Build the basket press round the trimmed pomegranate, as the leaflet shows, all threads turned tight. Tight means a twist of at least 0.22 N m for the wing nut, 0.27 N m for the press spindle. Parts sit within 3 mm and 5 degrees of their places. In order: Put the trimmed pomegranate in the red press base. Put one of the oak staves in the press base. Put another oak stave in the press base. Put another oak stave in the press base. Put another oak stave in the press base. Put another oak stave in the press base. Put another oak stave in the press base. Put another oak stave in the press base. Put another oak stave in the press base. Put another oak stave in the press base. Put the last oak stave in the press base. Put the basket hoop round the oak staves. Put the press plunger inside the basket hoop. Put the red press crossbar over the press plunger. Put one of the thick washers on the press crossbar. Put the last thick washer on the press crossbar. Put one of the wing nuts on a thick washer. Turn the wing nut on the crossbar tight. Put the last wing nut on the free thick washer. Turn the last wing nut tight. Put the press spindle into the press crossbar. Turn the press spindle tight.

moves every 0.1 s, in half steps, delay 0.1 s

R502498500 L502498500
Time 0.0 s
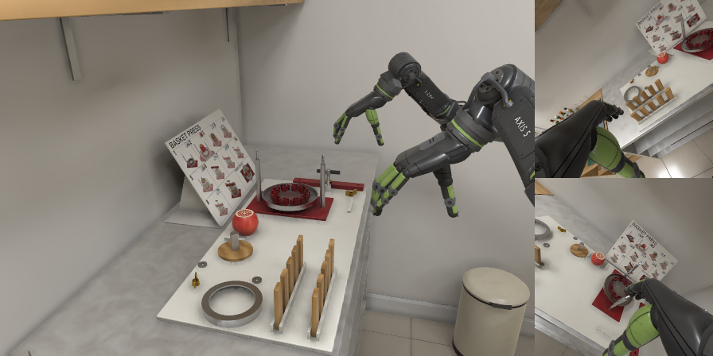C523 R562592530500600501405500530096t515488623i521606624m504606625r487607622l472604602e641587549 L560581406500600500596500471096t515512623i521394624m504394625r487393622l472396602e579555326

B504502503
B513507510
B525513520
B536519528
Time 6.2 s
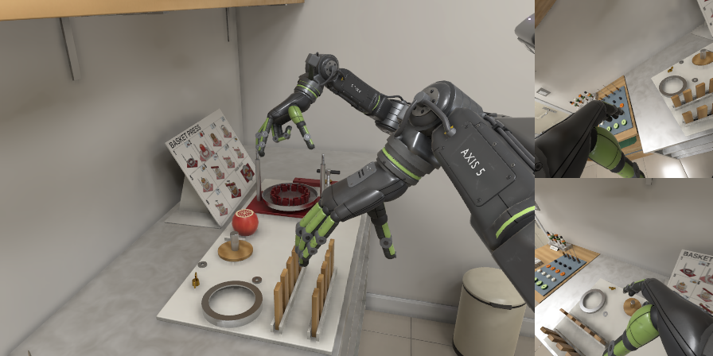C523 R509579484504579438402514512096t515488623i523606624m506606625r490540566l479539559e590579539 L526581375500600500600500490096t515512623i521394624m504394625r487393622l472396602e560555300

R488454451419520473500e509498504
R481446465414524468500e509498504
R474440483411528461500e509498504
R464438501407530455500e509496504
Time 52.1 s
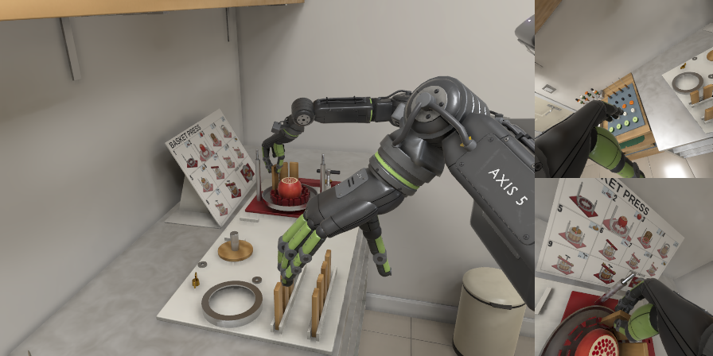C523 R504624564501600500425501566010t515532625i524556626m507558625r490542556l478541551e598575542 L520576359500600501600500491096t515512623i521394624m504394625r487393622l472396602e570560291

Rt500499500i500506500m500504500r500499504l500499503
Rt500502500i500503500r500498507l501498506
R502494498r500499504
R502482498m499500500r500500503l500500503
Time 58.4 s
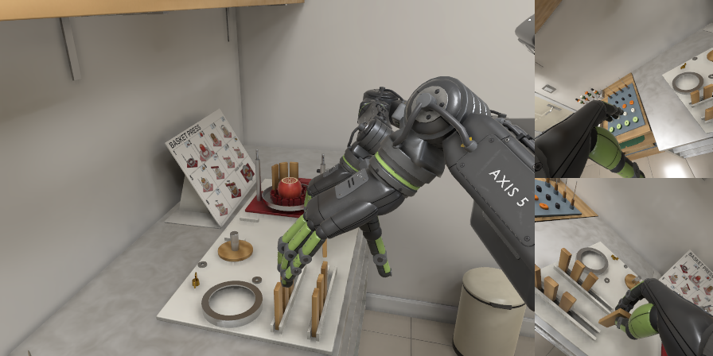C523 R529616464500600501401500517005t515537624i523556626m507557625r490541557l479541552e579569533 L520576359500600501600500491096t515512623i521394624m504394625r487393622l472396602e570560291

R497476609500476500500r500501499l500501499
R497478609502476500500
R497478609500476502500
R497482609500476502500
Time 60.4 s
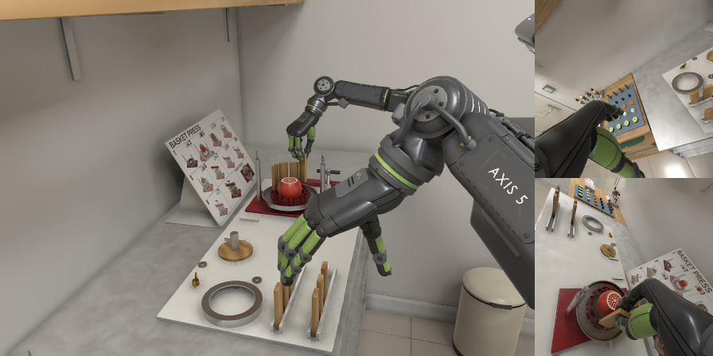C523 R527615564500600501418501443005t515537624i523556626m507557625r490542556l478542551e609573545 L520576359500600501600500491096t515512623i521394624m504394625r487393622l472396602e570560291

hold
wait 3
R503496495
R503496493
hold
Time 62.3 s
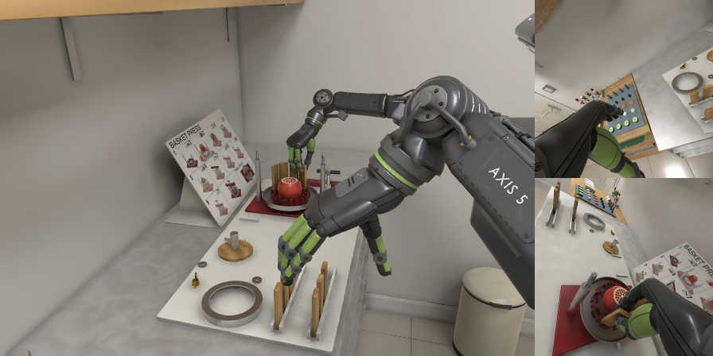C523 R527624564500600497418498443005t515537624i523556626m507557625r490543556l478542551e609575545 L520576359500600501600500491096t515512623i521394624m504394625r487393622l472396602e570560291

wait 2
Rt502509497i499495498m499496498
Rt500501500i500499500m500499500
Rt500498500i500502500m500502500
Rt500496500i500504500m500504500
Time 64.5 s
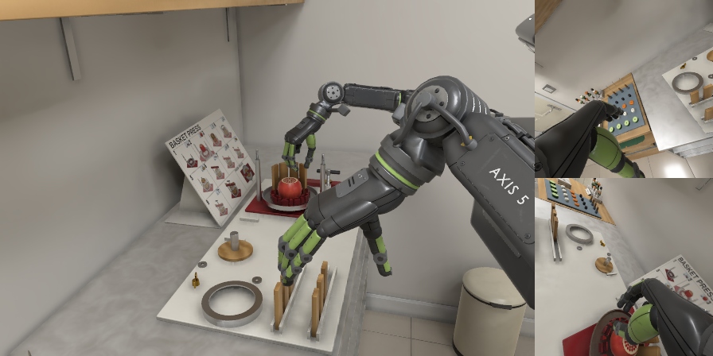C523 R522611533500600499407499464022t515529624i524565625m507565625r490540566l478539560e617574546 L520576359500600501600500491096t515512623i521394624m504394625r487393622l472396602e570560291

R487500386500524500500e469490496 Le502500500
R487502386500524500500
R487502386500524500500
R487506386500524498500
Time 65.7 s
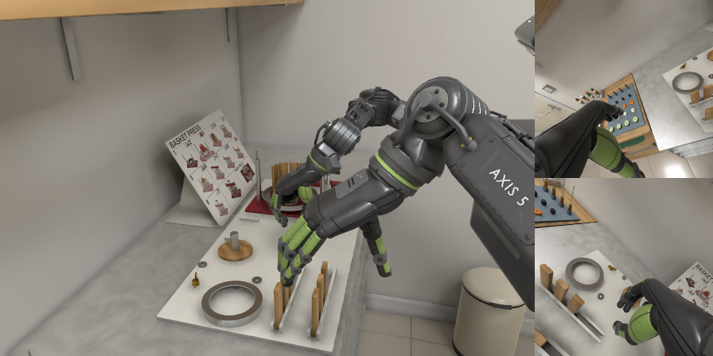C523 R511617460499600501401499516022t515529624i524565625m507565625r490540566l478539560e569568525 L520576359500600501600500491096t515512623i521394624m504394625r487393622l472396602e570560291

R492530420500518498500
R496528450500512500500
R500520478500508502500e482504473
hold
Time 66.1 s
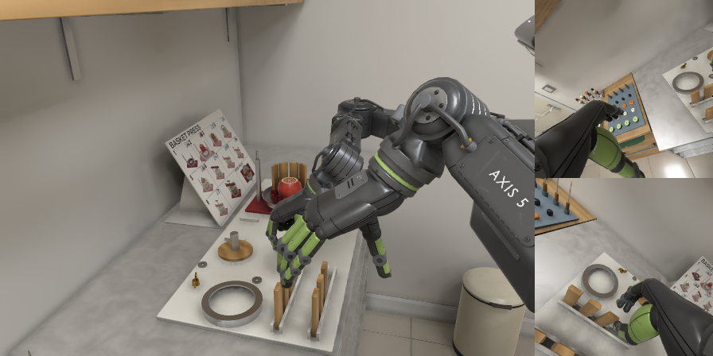C523 R508623442500600501404500529022t515529624i524565625m507565625r490540566l478539560e555571508 L520576359500600501600500491096t515512623i521394624m504394625r487393622l472396602e570560291

hold
R502496502
hold
R502506500
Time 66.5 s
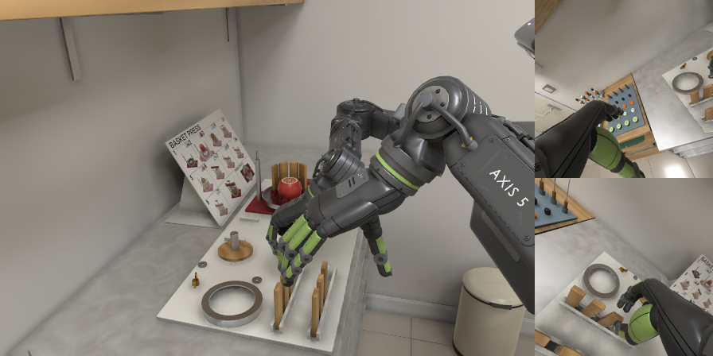C523 R508624442500600501405499531022t515529624i524565625m507565625r490540566l478539560e554571507 L520576359500600501600500491096t515512623i521394624m504394625r487393622l472396602e570560292

R502518502
R503528504t500505500i500495500m500496500
R503530504498502500500
R502522502t500505500i500495500m500496500
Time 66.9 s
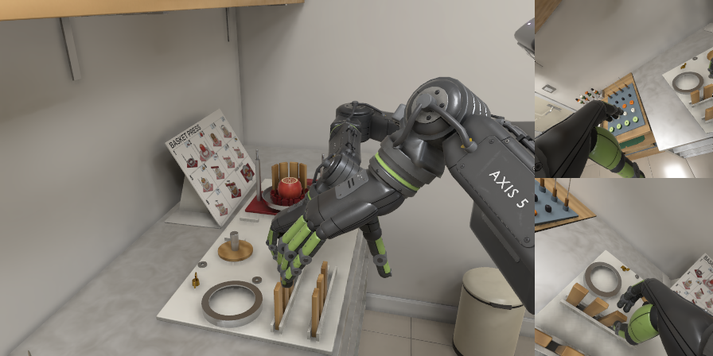C523 R508628442500600501405500530020t515529624i524564625m507564625r490540566l478539560e554573507 L520576359500600501600500491096t515512623i521394624m504394625r487393622l472396602e570560291

R500510502t500505500i500495500m500496500
Rt500505500i500495500m500496500
R502498502t500505500i500495500m500496500
Rt500501499i500499499m499500500
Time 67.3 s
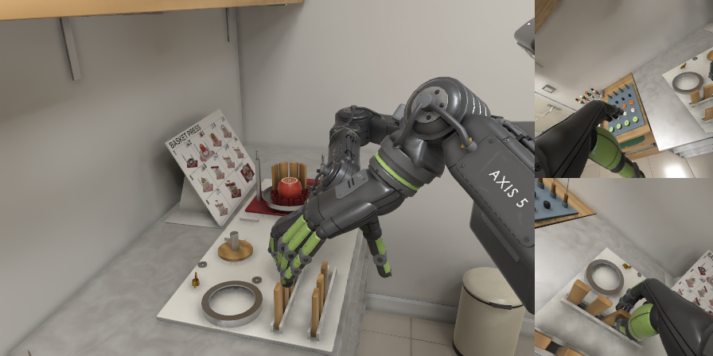C523 R508631442500600501405500531008t515535625i524558626m507559625r490540566l478539560e554575507 L520576359500600501600500491096t515512623i521394624m504394625r487393622l472396602e570560291

Rt501508497i499497498m499498499r500500499l501500499
Rt501514495i499494498m499495498r500500497l501500497
Rt502518493i498491497m500492496
Rt502517494r500500497l501500497
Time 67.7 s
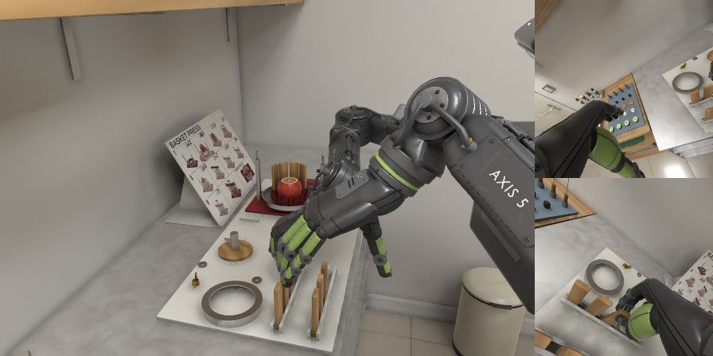C523 R508631442500600501405500531006t515537624i524557625m506558625r490540565l479539558e554575507 L520576359500600501600500491096t515512623i521394624m504394625r487393622l472396602e570560291

Rr500500497
Rr500500497l500500498
R503498505r500500497l500500498
hold
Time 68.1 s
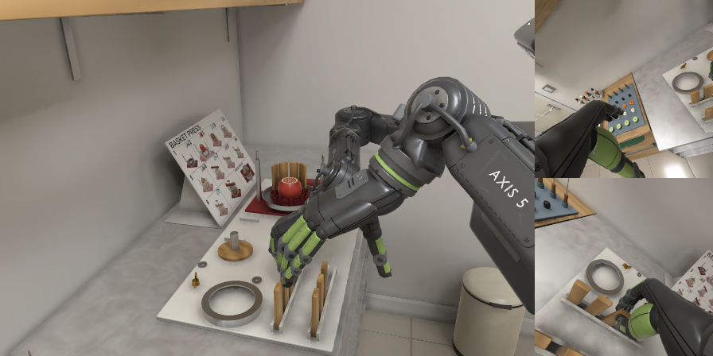C523 R508631442500600501405500531005t515537624i523557625m507558625r490540561l479540555e554575507 L520576359500600501600500491096t515512623i521394624m504394625r487393622l472396602e570560291

Rr500501497l500501498
hold
hold
R502484502r499501499l500501498
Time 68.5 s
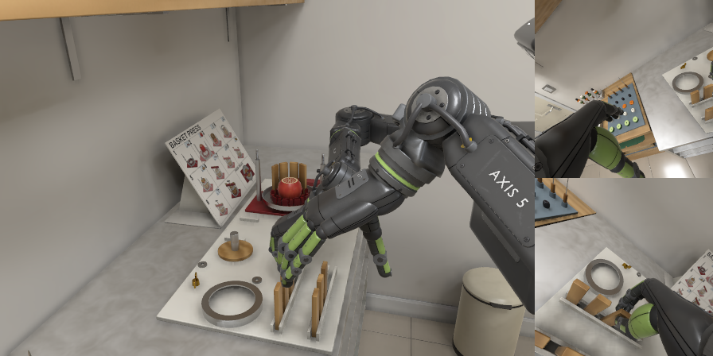C523 R508631442500600501405500531005t515537624i523557625m507558625r490541558l479540553e554575507 L520576359500600501600500491096t515512623i521394624m504394625r487393622l472396602e570560291

R503468504
R502454512500498500500
R501448524r500501499
R498450553500496500500e534470546
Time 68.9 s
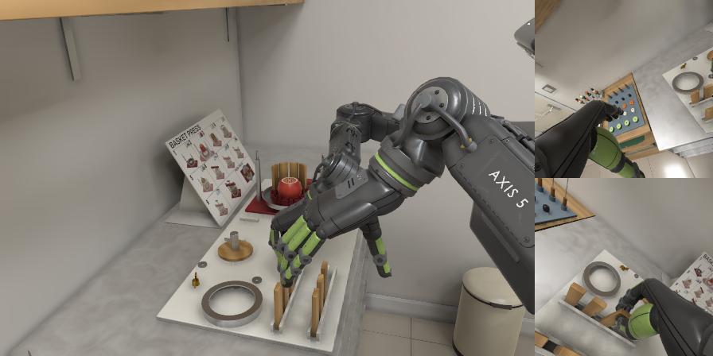C523 R508626443500600501405500531005t515537624i523557625m507558625r490542557l478541551e555572508 L520576359500600501600500491096t515512623i521394624m504394625r487393622l472396602e570560291

R496458584500492500500
R496466601500492500500
R495470607500492500500
R495476607500492500500
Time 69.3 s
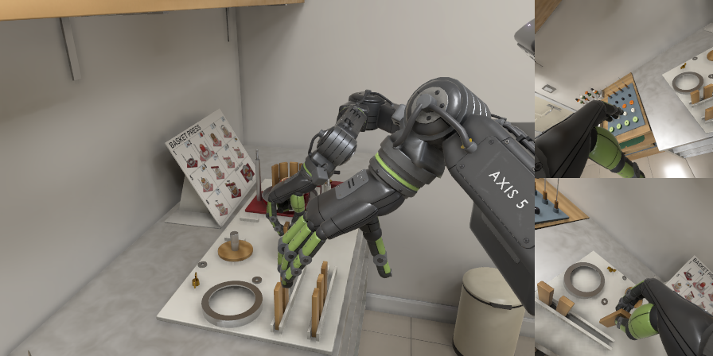C523 R507617459500600501404500526005t515537624i523557625m507558625r490542556l478541551e565568521 L520576359500600501600500491096t515512623i521394624m504394625r487393622l472396602e570561292

R494480605500492500500e573498557
R494482605500492500500
R493482607500494500500
R495486607500494500500
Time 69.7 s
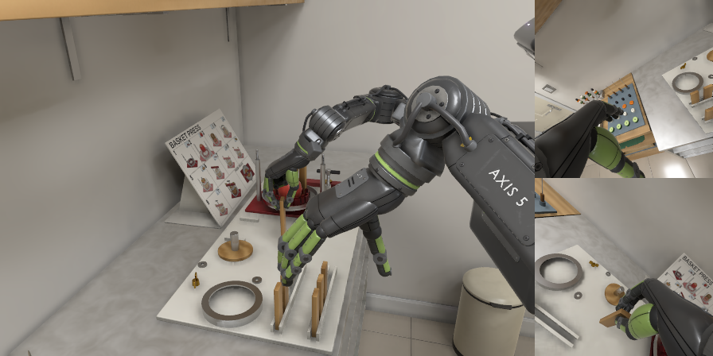C523 R506612482500600501402500520005t515537624i523557625m507558625r490542556l478541551e581568534 L520576359500600501600500491096t515512623i521394624m504394625r487393622l472396602e570560292

R495486607500492500500
R495486607500492500500
R493488606500492500500e542500516
R493490606502492502500
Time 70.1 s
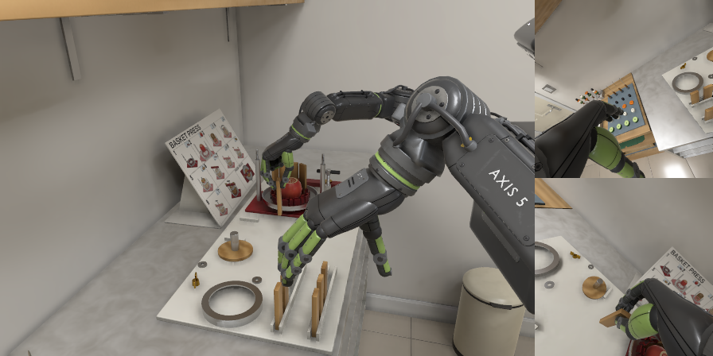C523 R505610506501600500401501515005t515537624i523557625m507558625r490542556l478541551e594571540 L520576359500600501600500491096t515512623i521394624m504394625r487393622l472396602e570560292

R495490607502492502500
R495494607500492500500
R494496605500492500500
R494498601502494500500
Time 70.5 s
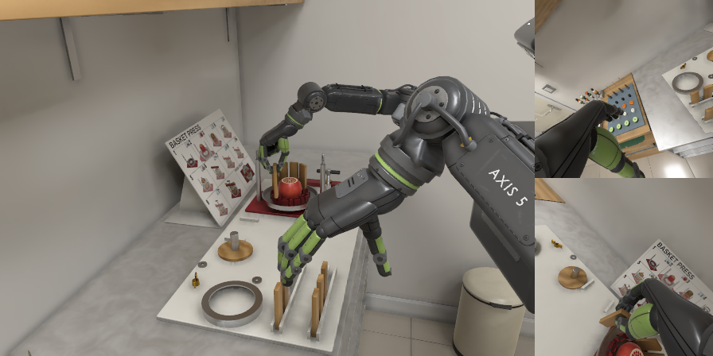C523 R503609529501600500400501509005t515537624i523557625m507558625r490542556l478541551e600571543 L520576359500600501600500491096t515512623i521394624m504394625r487393622l472396602e570560292

R494500593502494502500
R497506576502494502500
R498510562502494500500
R498516543
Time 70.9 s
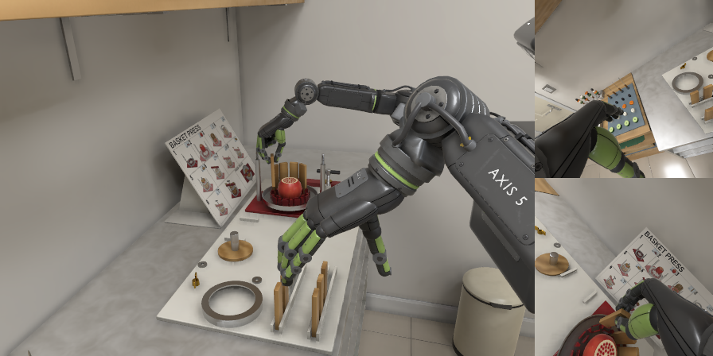C523 R502610549501600501400501504005t515537624i523557625m507558625r490542556l478541551e600573543 L520576359500600501600500491096t515512623i521394624m504394625r487393622l472396602e570560292

R499524527500498500500
R500524510t501516495e498502498
R502520502e500498500
R504510497
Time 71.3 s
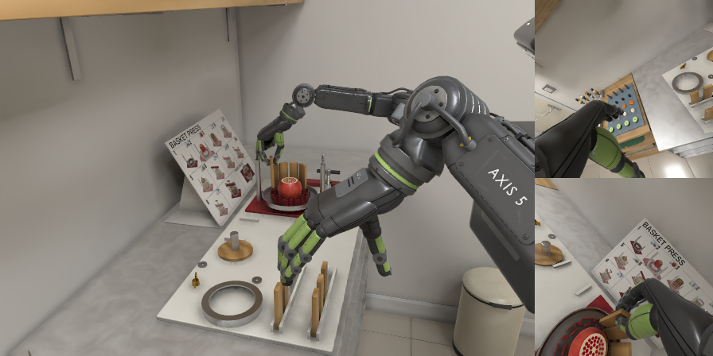C523 R502615556502600500400502502005t515537624i523557625m507558625r490542556l478541551e598574542 L520576359500600501600500491096t515512623i521394624m504394625r487393622l472396602e570560291

hold
hold
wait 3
R499496496
hold
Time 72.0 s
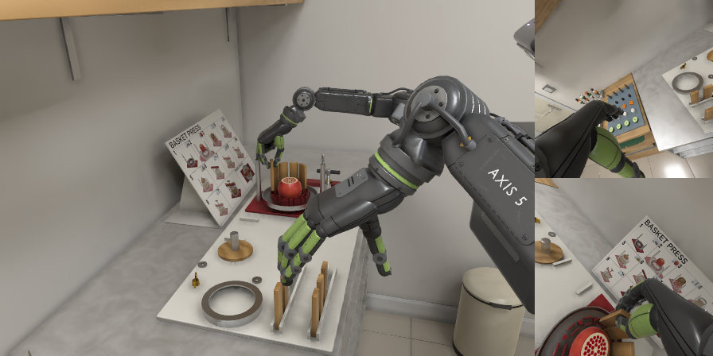C523 R502617556502600501400502502005t515537624i523557625m507558625r490542556l478541551e598574542 L520576359500600501600500491096t515512623i521394624m504394625r487393622l472396602e570561292

R501496496
hold
hold
R504496497500502500500
R503498495500506500500
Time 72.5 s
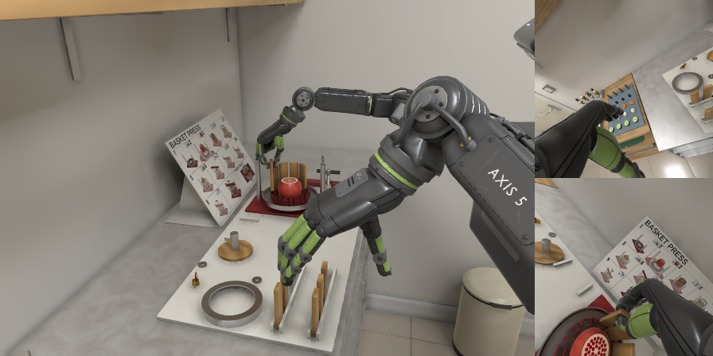C523 R501616556502600501400502502005t515537624i523557625m507558625r490542556l478541551e598574542 L520576359500600501600500491096t515512623i521394624m504394625r487393622l472396602e570561292

R503500495
R501504496
R502510498
R502516498
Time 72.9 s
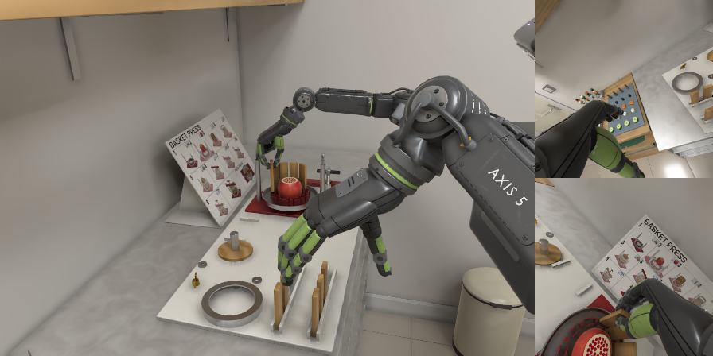C523 R502617556502600501400502505005t515537624i523557625m507558625r490542556l478541551e599574542 L520576359500600501600500491096t515512623i521394624m504394625r487393622l472396602e570561292

R504518497
R504518497
R502518500
R502516500
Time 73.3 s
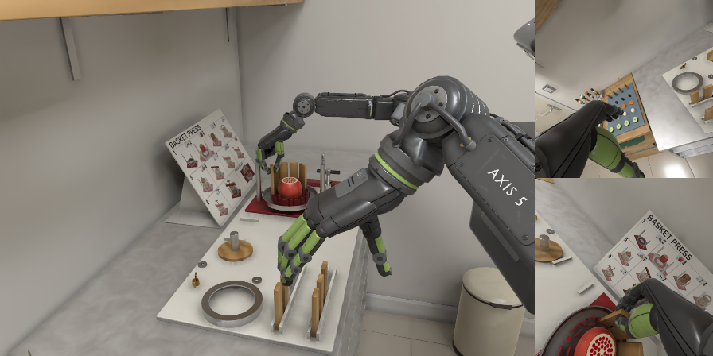C523 R502621555502600501400502505005t515537624i523557625m507558625r490542556l478541551e599575542 L520576359500600501600500491096t515512623i521394624m504394625r487393622l472396602e570561292

R502510498
hold
hold
Rt501508497i499495498m500496498
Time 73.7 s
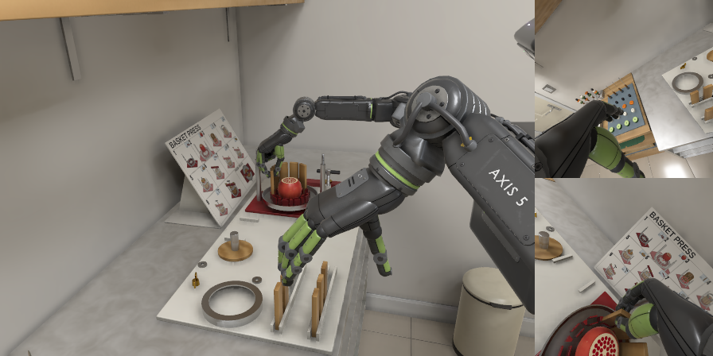C523 R502624555502600501400502505005t515537624i523557625m507558625r490542556l478541551e599576542 L520576359500600501600500491096t515512623i521394624m504394625r487393622l472396602e570561292

Rt501500500i500499500m500499500
Rt500498500i500502500m500502500
Rt500496500i500505500m500505500
hold
Rt500497500m500502500r500500501l500500501
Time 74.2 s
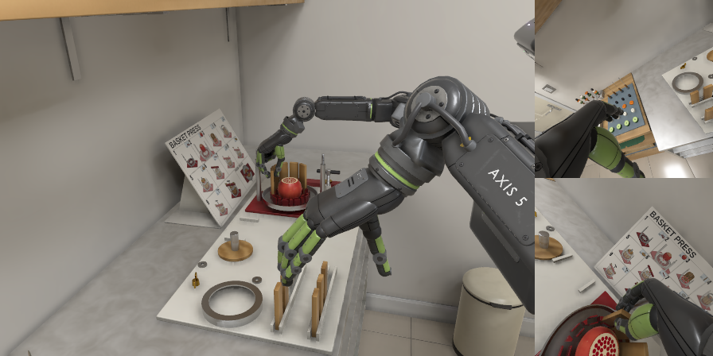C523 R502624555502600501400502505010t515534625i523559625m507560625r490542556l478541551e599576542 L520576359500600501600500491096t515512623i521394624m504394625r487393622l472396602e570561292

Rr500500503l500499503
Rr500499503l501497504
R502488498r500498506l501498505
R502474498
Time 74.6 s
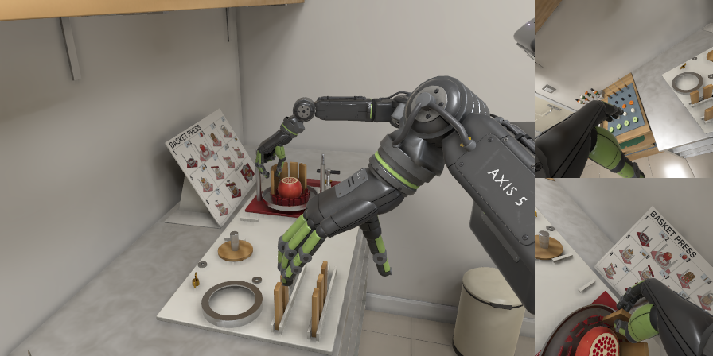C523 R502624555502600501400502505016t515532625i524562625m507562625r490542559l478540554e599576542 L520576359500600501600500491096t515512623i521394624m504394625r487393622l472396602e570561292

R503460495t500497500i500503500m500503501r500499505l500500503
R504450491r500500502
R510452467500502500500r500500502l500500502
R515462434500506500500i500501500
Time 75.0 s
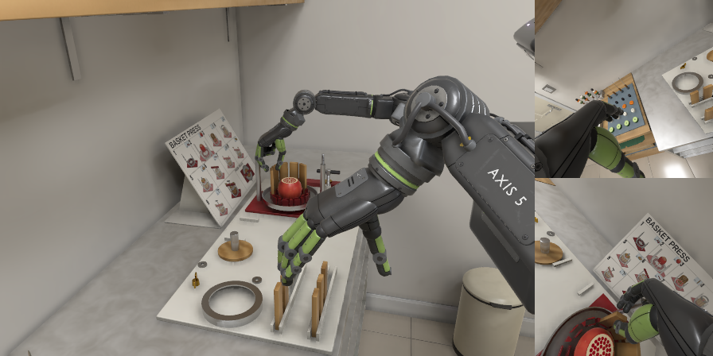C523 R502617555502600501400502505020t515529625i524564625m507564625r490540565l478539558e599574542 L520576359500600501600500491096t515512623i521394624m504394625r487393622l472396602e570561292

R522472406500506500500
R526482393500506500500
R525490391500506500500e511492502
R525496389500506500500e500492500
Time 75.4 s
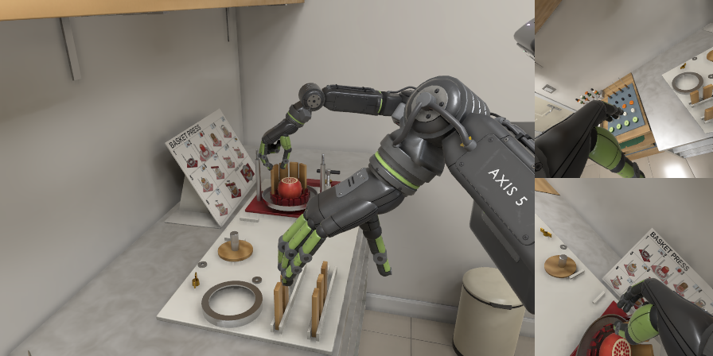C523 R506611537501600501400501509021t515529625i524565625m507565626r490540566l478539559e604573544 L520576359500600501600500491096t515512623i521394624m504394625r487393622l472396602e570561292

R525500389500506500500e491494498
R525502389498506500500
R525500389498508500500
R527502391498508498500
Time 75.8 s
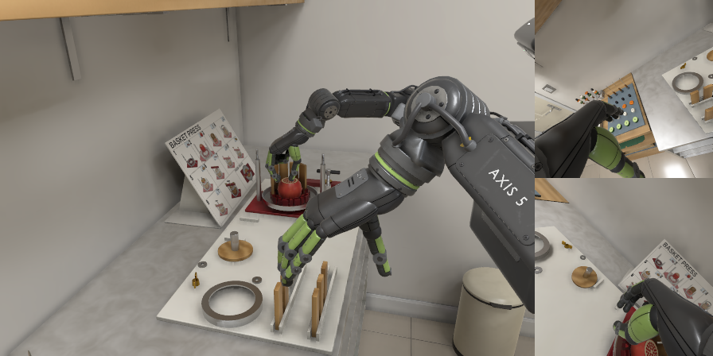C523 R510611513500600501401500514021t515529625i524565625m507565626r490540566l478539559e602572543 L520576359500600501600500491096t515512623i521394624m504394625r487393622l472396602e570560292

R527504391500506498500
R525506391500506500500e442486477
R525508391500506500500
R526508393500506500500
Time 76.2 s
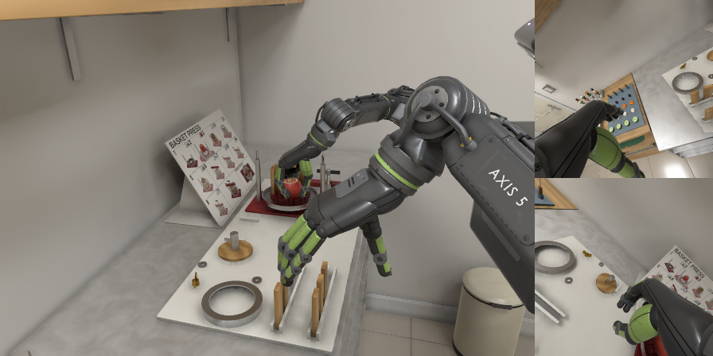C523 R515612489500600501402500519021t515529625i524565625m507565626r490540566l478539559e592570540 L520576359500600501600500491096t515512623i521394624m504394625r487393622l472396602e570560292

R525508391498506500500
R526510393498508498500
R526514393500508498500e413486434
R526518393500506500500
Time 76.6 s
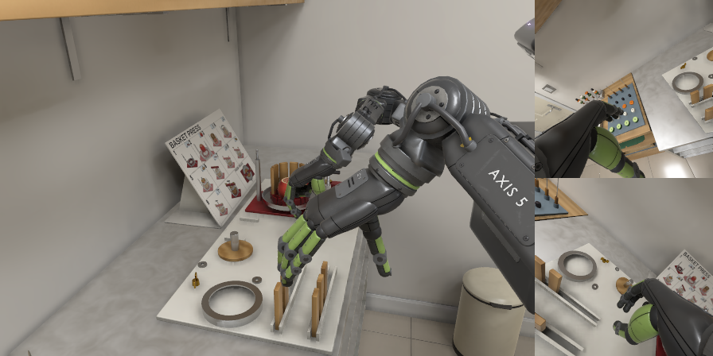C523 R520614466500600501403500524021t515529625i524565625m507565626r490540566l478539559e575568530 L520576359500600501600500491096t515512623i521394624m504394625r487393622l472396602e570560292

R524520397500506500500
R524526404500506500500
R517528423500506500500
R513530453
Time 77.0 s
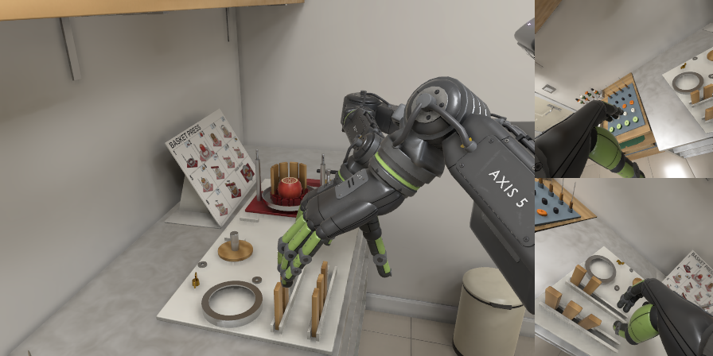C523 R524619443500600501404500529021t515529625i524565625m507565626r490540566l478539559e557568512 L520576359500600501600500491096t515512623i521394624m504394625r487393622l472396602e570560292

R508522478
hold
hold
hold
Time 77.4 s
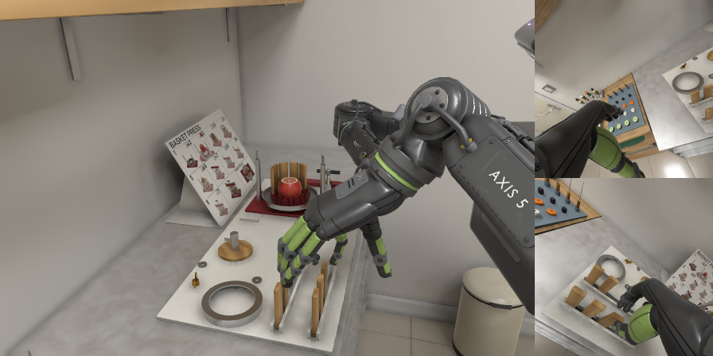C523 R526624436500600501405500530021t515529625i524565625m507565626r490540566l478539559e553571504 L520576359500600501600500491096t515512623i521394624m504394625r487393622l472396602e570560292

R502498502
hold
hold
R503500505
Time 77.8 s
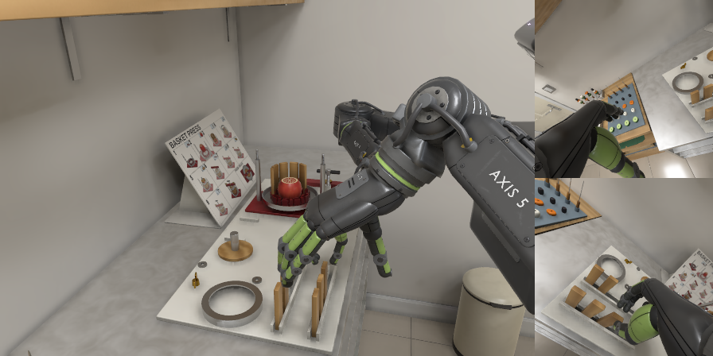C523 R526624436500600501405500530021t515529625i524565625m507565626r490540566l478539559e553571504 L520576359500600501600500491096t515512623i521394624m504394625r487393622l472396602e570560292

hold
hold
hold
hold
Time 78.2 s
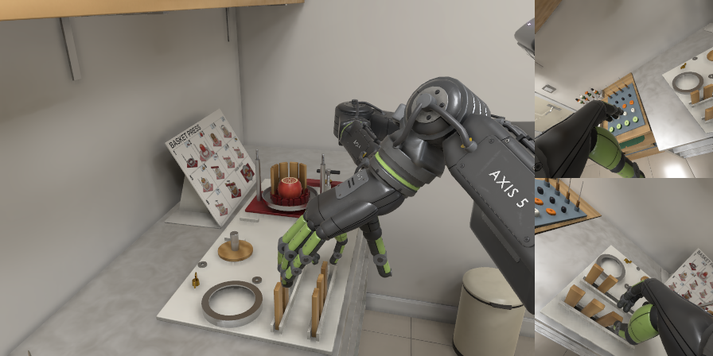C523 R526624436500600501405500530021t515529625i524565625m507565626r490540566l478539559e553571505 L520576359500600501600500491096t515512623i521394624m504394625r487393622l472396602e570560292

R502512502500502500500e499498496
R502526502t500506500i500495500m500494500e498508498
R502530502
R501526504t500506500i500495500m500494500
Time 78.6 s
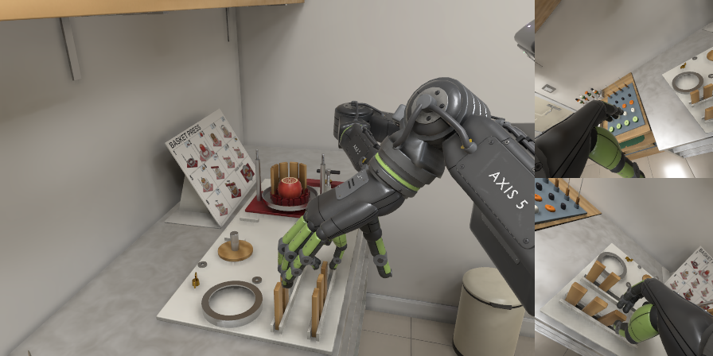C523 R526628436500600501405500531016t515532625i524562626m507562626r490540566l478539559e553572504 L520576359500600501600500491096t515512623i521394624m504394625r487393622l472396602e570561292

R503518504t500505500i500495500m500494500
R502504502t500505500i500495500m500494500
Rt500500499i500494500m499499500
Rt501506498i500498499m499497498
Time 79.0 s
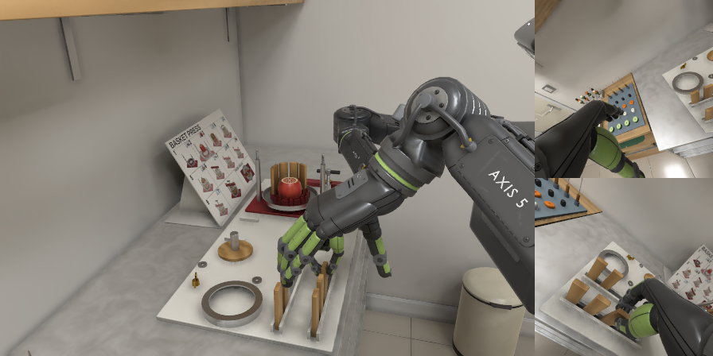C523 R526631436500600501405500531007t515535625i524557626m507556627r490540566l478539559e553574504 L520576359500600501600500491096t515512623i521394624m504394625r487393622l472396602e570560292

Rt502513496i499496498m499494497r500500498l501501499
Rt502520493i498495497m500491496r500500497l501500497
Rt502519493i498493497r500500497l501500497
Ri498492497m499490495r500500497
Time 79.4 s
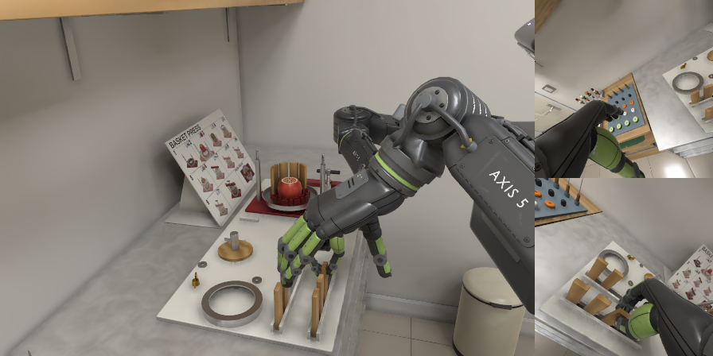C523 R526631436500600501405500531005t515537624i523557625m507556626r490540563l479539557e552574504 L520576359500600501600500491096t515512623i521394624m504394625r487393622l472396602e570560292

R502496502r500500497l501500498
R502482502r500500497l500500498
R501466504
R503452514r500501497l500501498
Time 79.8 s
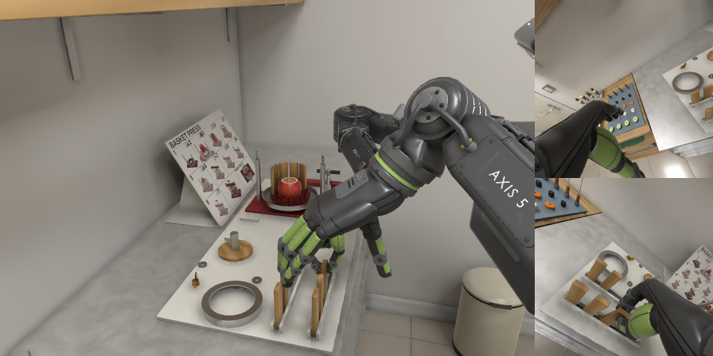C523 R526629436500600501405500531005t515537624i523557625m506556626r490540560l479539554e553573504 L520576359500600501600500491096t515512623i521394624m504394625r487393622l472396602e570560292

R504446530500498500500
R504448560500494500500
R504456589500492500500t501517494i499491497r499501498l500501498e569476590
R505464605500492500500e587482599
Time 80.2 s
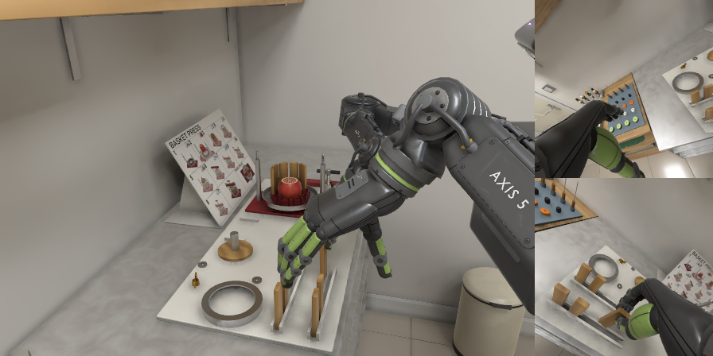C523 R526619446500600501404500528005t515537624i523557625m506556626r490541558l479540553e558568512 L520576359500600501600500491096t515512623i521394624m504394625r487393622l472396602e570560292

R505470609500494500500
R503472609500494500500r500502499l500501500
R503476609500492500500
R503478609500492500500
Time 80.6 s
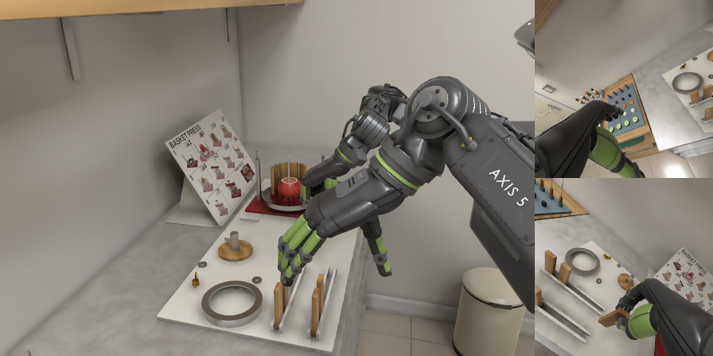C523 R527613469501600501403500523005t515537624i524557625m506556626r490542556l478542551e578567532 L520576359500600501600500491096t515512623i521394624m504394625r487393622l472396602e570560291

R503480609500492500500
R504482611500492500500
R504484611500492500500
R504484611502492500500
